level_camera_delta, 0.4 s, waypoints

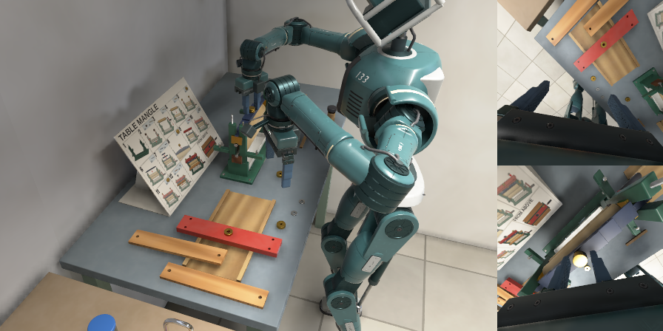R 10 745 1307, 0 100 1, 75 0 66, 37. L 71 647 842, -1 100 0, -27 0 96, 110. Base. Camera 952, 0 61 80, 100 0 0

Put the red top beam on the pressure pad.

R503454504500499500500 L481529506497460505472
